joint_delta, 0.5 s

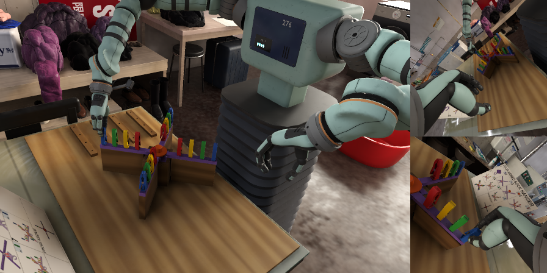R joints 80 56 -107 81 119 -20 -15, 547 -207 164, -1 0 -100, 70 72 0, 6, tips 13 26 104, 14 50 105, 5 37 54. L joints 38 87 -33 103 142 -78 -29, 417 336 341, 0 -1 -100, -34 94 -1, 31, tips 12 -18 104, 18 -61 105, 4 -62 105. Torso joints 359. Base. Camera 831 577 703, -56 -62 -55, -78 62 9

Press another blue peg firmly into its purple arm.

R500500500500500500500510t500495500i500508500m500500503 Lt500500500i500501500m500500500 B500500500
